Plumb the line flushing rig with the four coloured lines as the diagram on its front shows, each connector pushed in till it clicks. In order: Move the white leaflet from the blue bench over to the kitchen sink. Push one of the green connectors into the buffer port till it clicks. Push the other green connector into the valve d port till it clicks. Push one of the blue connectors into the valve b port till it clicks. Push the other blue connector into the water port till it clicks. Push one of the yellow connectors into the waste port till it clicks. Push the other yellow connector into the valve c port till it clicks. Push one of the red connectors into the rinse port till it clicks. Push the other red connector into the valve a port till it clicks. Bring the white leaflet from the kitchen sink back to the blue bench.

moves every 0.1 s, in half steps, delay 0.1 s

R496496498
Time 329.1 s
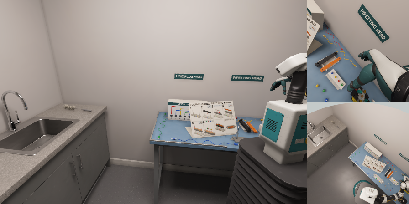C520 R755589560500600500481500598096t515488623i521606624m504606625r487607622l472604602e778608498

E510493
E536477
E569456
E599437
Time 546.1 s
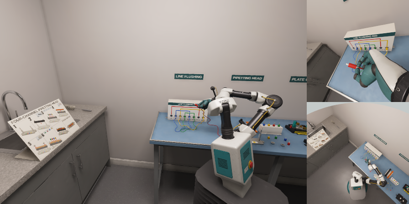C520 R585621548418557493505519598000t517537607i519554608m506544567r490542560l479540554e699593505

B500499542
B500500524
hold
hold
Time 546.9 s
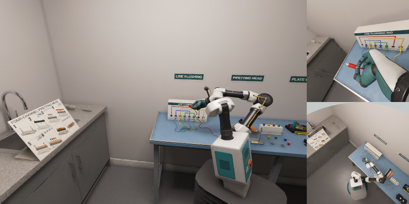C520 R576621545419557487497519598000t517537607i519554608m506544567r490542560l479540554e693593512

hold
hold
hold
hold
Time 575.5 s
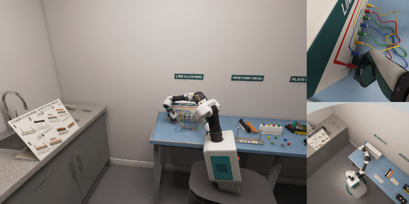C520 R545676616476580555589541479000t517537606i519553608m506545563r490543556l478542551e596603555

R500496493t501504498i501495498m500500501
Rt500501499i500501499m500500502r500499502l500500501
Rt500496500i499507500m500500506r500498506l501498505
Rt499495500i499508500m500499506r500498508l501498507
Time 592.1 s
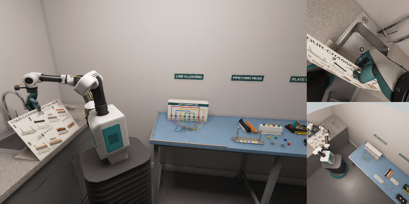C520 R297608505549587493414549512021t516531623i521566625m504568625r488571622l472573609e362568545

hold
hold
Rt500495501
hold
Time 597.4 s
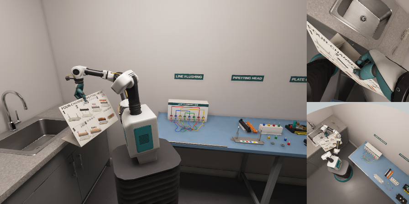C520 R380598535557579480425561525000t517539624i522552625m505550625r488547622l473548609e445563559

B438533451
B440532453
Rt501533483m500493496r500495497 B444530455
B448527458
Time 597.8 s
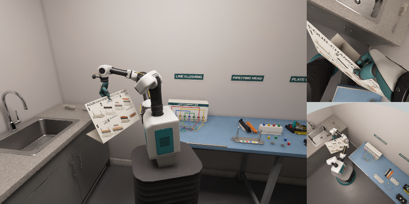C520 R417598542554579473428561534000t517539624i522552625m505550625r488547622l473548609e478563558

B454524463
B460521469
B467517474
B475512480
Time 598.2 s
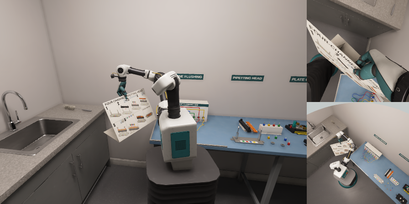C520 R448598545551579467432561541000t517539624i522552625m505550625r487546621l473548609e513563554

Rm499493497r502495497 B484508487
B493504494
B495500496
B489498493
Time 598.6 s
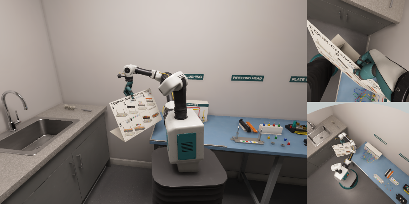C520 R457598545550579466434561544000t517539624i522552625m503550625r488546621l473548609e525563552

Rt500533483r501497498 B479498486
B469498478
B460498471
B451497466
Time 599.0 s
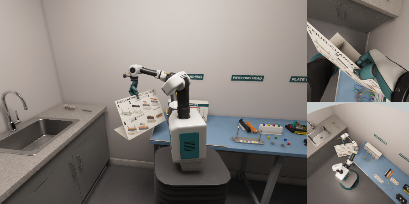C520 R471598550549579463436561547000t516539624i522552625m503550625r489547621l473548609e538564553

B445497461
B439496457
B435496453
Rm502492496r500497498 B431497451
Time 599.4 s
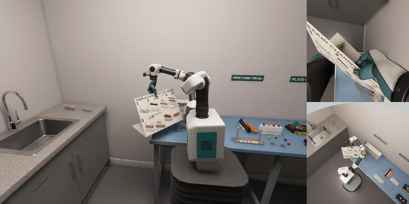C520 R509598559544579458442561554000t516539624i522552625m503550625r489547621l473548609e573563554

B429497450
B428497450
B430497450
B433497452
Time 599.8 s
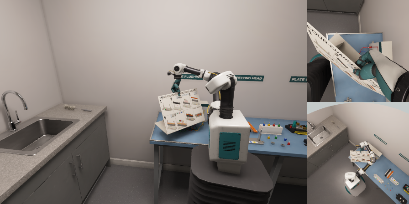C520 R564598564536579451451561563000t516539624i523552625m506550626r488548620l473548609e631563548

B435497453
B441497458
B447497462
B453497467
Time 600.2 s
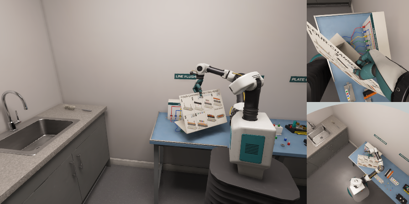C520 R601598562530580447459561568000t516539624i523552625m506550626r488547620l473548609e661563540

B462497473
B472498479
B481498486
B491499493
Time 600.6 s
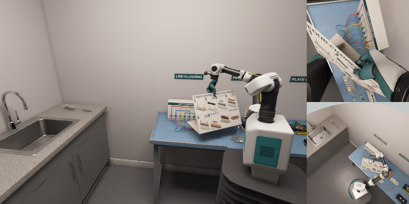C520 R627598558526579445464561571000t517539624i523552625m506550626r488547620l473548609e688563530

hold
hold
hold
hold
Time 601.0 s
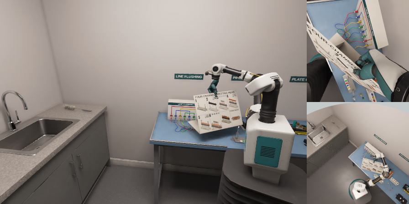C520 R626598558526579445465561571000t516539624i523552625m506550626r488548620l473548609e689563529

hold
R502502505500502500500
R501514518498506499500
R500534537497512501500
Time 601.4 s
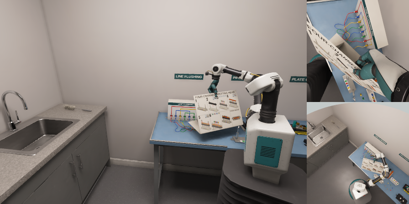C520 R627599559525579445465561571000t516539624i523552625m506550626r488548620l473548609e690563530

R500548552497516501500
R501560559497518501500
R501562555498518499500
R502554538498512499500
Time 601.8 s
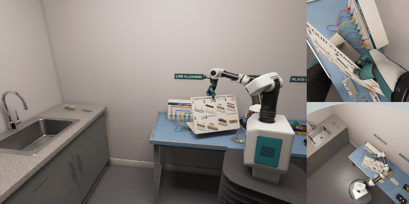C520 R627612572517578440474562574000t516539624i523552625m506550626r488548620l473548609e688572535

R500544522500508500500
R501530509
R500516500
R502504496
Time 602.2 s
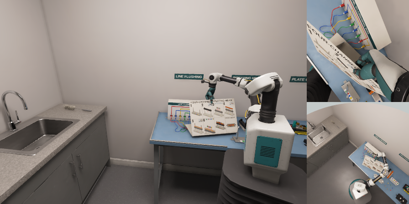C520 R627620575515578439477562575000t516539624i523552625m506550626r488548620l473548609e687576537

hold
hold
hold
R500498496
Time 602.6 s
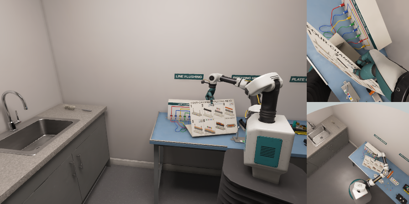C520 R627620575515578440477562575000t516539624i523552625m506550626r488548620l473548609e688577538

R497502497
R497506497
R497506497
R499508497
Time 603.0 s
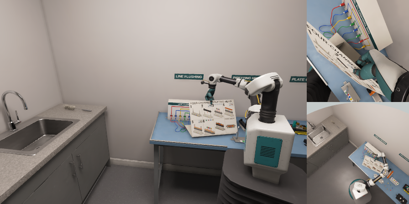C520 R626622575515578439477562575000t516539624i523552625m506550626r488548620l473548609e688577538

R499508497
R500508496
R500506496
R501494498
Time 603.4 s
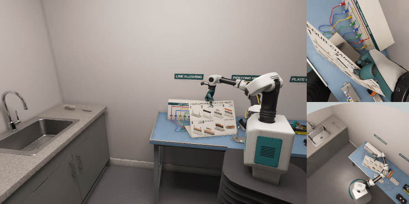C520 R626624575515578440477562575000t516539624i523552625m506550625r488547620l473548609e688578538

Rt500533482i497482491m499492496r500498499
R499496497
hold
Ri499483492m501491495r501497499
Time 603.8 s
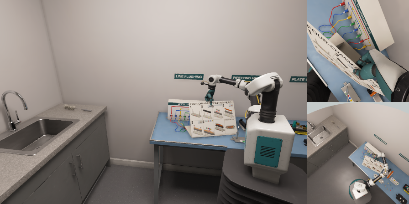C520 R626623575515578439477562575000t515539624i520552625m504550626r488548620l473548609e688578538

hold
R502496496500500500500t500524489i500488495m500494497r501498499
Rt500507498i501497499m499498499r500499499
Rt500499500i501501500m499501500r499501500l500501500
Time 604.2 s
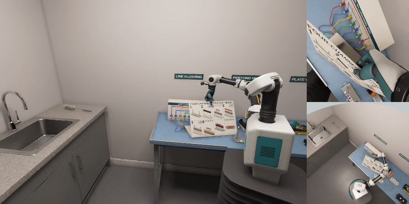C520 R626623575515578440477562575000t515538624i520552625m504551626r488548621l473548609e688578538

Rt500497500i500503500m500503500r499504500l500504500
Rt500496500i500506500m500507500r499507500l500506500
Rt500483500i500518500m500519500r500517501l499524501
Rt500472500i500528500m500528500r499527501l499531501
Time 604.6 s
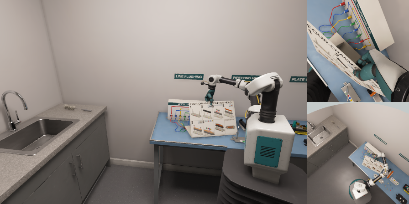C520 R626623575515578439477562575007t515534624i520556625m504555626r487553620l473553609e688578538

Rt500465500i500536501m500537500r499539501l499537498
Rt500469499i500536499m500531501r501539501l499529495
Rt500478498m500526499r501524500l501518494
Rt500488498r501513499l501512494
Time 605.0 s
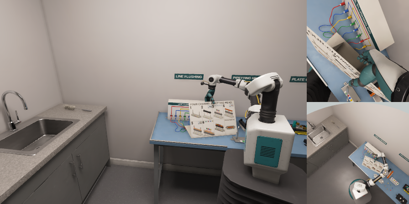C520 R626623575515578439477562575087t515496625i520600626m504596627r487597623l471595607e688578538

Ri501503499r500506499l501508496
Rr500505499
Rt500499500
hold
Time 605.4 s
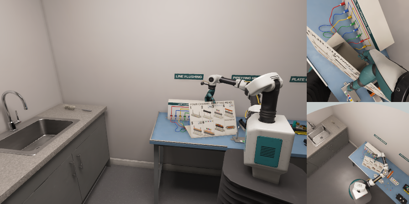C520 R626623575515578439477562575096t515488623i521606624m504606625r487606622l472604602e688578538

hold
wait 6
R499494497502502501500
R500490500508506501500
R500484500514512502500
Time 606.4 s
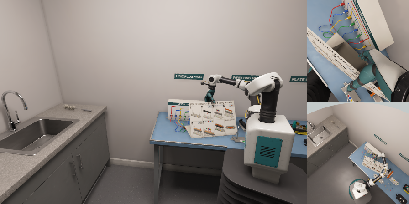C520 R626623575514579440477562575096t515488623i521606624m504606625r487607621l472605602e688578538

R500476504519516501500
R501468509520516500500
R499454519515512500500
R496442524509506499500
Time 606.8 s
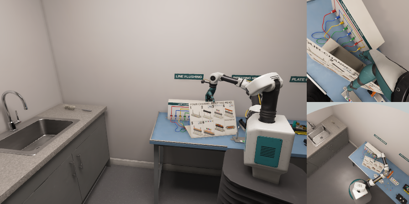C520 R626618578508586449486551585096t515488623i521606624m504606625r487607621l472605602e690578537

R494436530
R494438530
R495452524
R498468514
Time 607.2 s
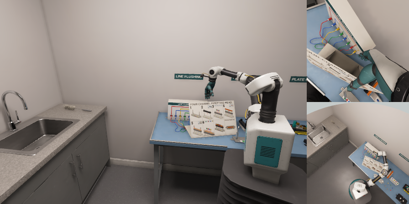C520 R625606584508587451487549586096t515488623i521606624m504606625r487607621l472605602e683566534

R500482504
hold
hold
hold
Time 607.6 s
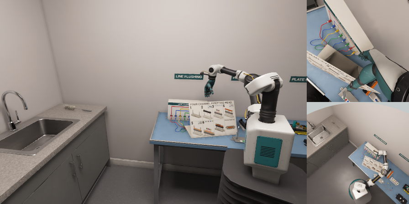C520 R625604586508587451487549586096t515488623i521606624m504606625r487607621l472605602e680563533

hold
hold
hold
hold
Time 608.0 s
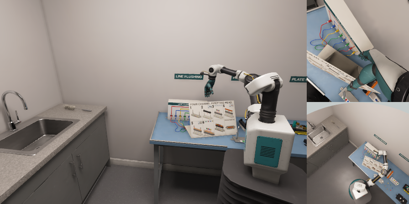C520 R625604586508587451487549586096t515488623i521606624m504606625r487607621l472605602e680563533

hold
hold
hold
hold
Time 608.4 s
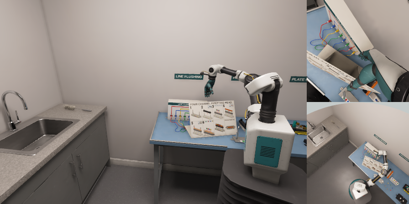C520 R625604586508587451487549586096t515488623i521606624m504606625r487607621l472605602e680563533

done
